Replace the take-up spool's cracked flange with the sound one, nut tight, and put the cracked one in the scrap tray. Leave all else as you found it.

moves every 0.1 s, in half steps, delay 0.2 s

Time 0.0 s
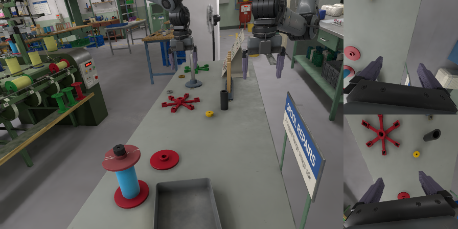C527 R505571492500600500597500476094e447479529 L567567424500600500597500476094e628541484

hold
B500498505
B498493516
B497486532
B496479547
B495474558
B494471564
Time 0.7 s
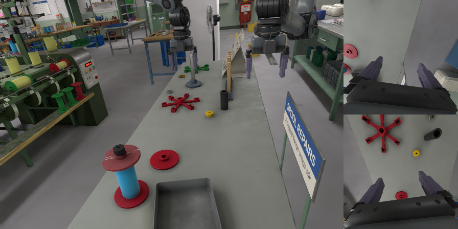C527 R504571488500600500599500483094e445479523 L571567424500600500598500482094e627541487

B494470568
B495470567
B496473561
B496477552
B496483539
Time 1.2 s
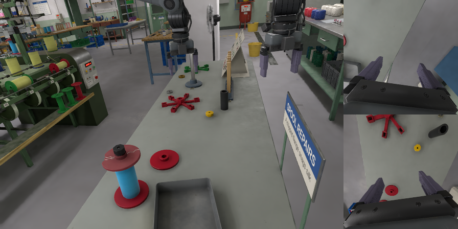C527 R504571473500600500600500508094e437479494 L584567428500600500600500507094e624541503

B498489524
hold
hold
hold
hold
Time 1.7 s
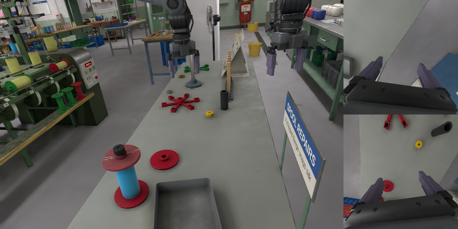C527 R504571467500600500598500518094e436479477 L589567430500600500598500518094e620541510

hold
hold
R499500498
R496496493 L499498496498502501500
R490492482501498502497 L497494490496506499500
R481484466499494504500 L495490483491514499500
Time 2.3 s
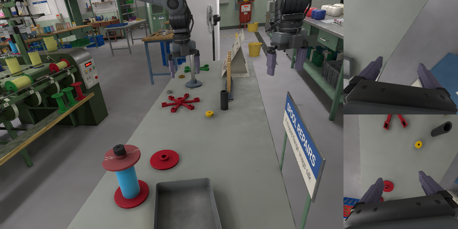C527 R504571467500600500598500518094e436479478 L589567430500600500599500517094e620541510

R472476450497490505493 L493488477487520498500
R461468435498486507500 L489484470483526499500
R453460420499480509496e495466497 L484482463479532498500
R447456409499472509500e498452492 L482476455474540496500
R444452404499466509496e501446489 L480470450470546492500
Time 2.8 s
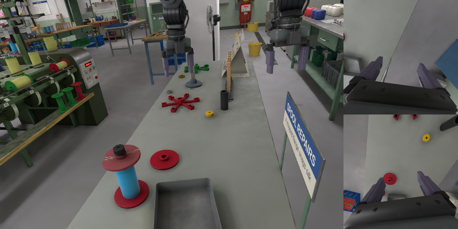C527 R497564454495600499596505527083e435475478 L587563424500599488600500499094e620540509

R444450404500458508500e507446488 L477464444465552490500e505498494
R446448406500450508496e509448487 L473456439460558487500e513494488
R446448406500444506500e509458489 L471452440459558481500e527490479
R446448406500438508496e511460488 L472448442458558473500
R447448409500432508500e511468488 L468446449457556469500
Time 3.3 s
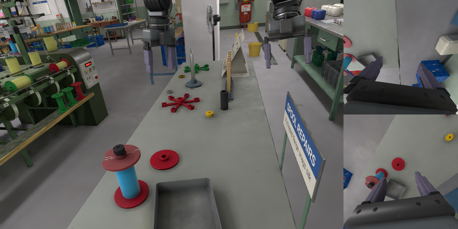C527 R482551428490599495578511562075e436461476 L580553409496590457587482454094e622539506

R448448413500426508497e513472488 L465444454458554465500
R450452419503426510500e511478488 L463444461459552460500
R455452422501426510497e514482485 L461444468458550458500
R459456429501424510500e513480488 L459446475457546457500
R459458433502424512497 L455450482459544454500e561404427
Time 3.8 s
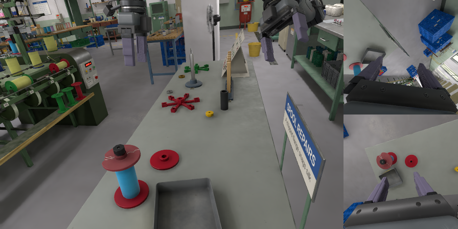C527 R467536404488599489522513597065e439453472 L570538396493568427542436436094e637531493

R460460437500426513500 L451454490460542452500
R463460440500428513500 L448460499459542450500
R467464445500430513500 L448468508459540448500
R472464448500432513496 L446478516458536446500
R472470456500438515500 L443488526458536446500
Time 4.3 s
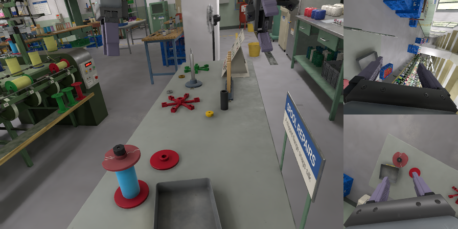C527 R456525386488597481453511587062e444448468 L557526394484540410481409463094e651502473

R474474464500446513500e514480491 L443498534460536445500
R480478469499454511500 L446514542460534443500
R484480474499464509500 L450526547462530445500
R489490485500478506500 L469526535473522460500
R496496493499488504500 L486522523485512477500
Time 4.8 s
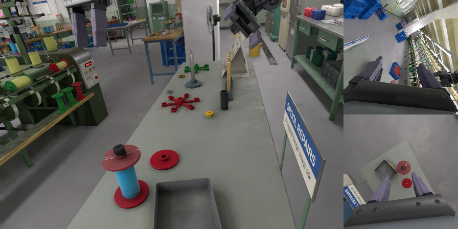C527 R450517375489596475415504552058e448443465 L542525402467515407431428513094e635465460

R499498496499492502500 L491520517491508484500
R497498497500494500500 L489518518491508486500
R497498497500494500500 L489518518491510486500e472502504
R499496496 L489518518491510484500e495528497
R499496496501496502500 L489520518491508484500e525570494
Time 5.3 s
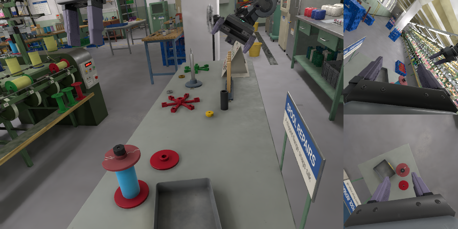C527 R448516373489596473409501542058e449442464 L537530408458509410421447531094e616455461

R496498495501494502500 L489532526485512479500e537604499
R497498497499492502500 L493550538480518470500e533616505
R498498499 L493562546477520467500e525606513
R499498498500498500500 L495566545477520467500e524592518
L500564542480520470500e527576519
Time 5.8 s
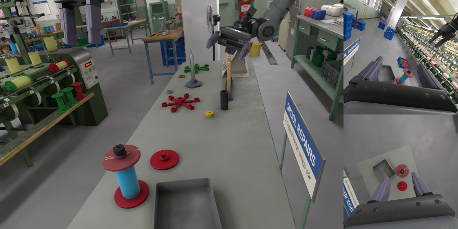C527 R448515372489595472407500537058e450442464 L534540416449508414417471547094e622475461

R500500500 L502556535484516476500e524556518
L502544527490512480500e517540514
L501526516494508487500e513526509
L500514508496504493500e510516505
hold
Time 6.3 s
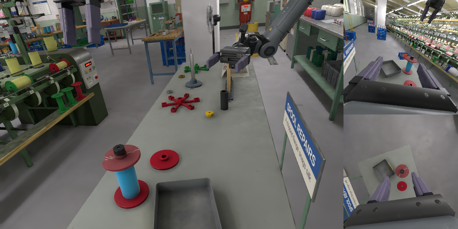C527 R448515372489596472407500536058e450442464 L534555426439510421421498561094e628494466

hold
L500500500
hold
R500502500
R500508500 L500506500
R500516500e502514499 L500516500e500516500
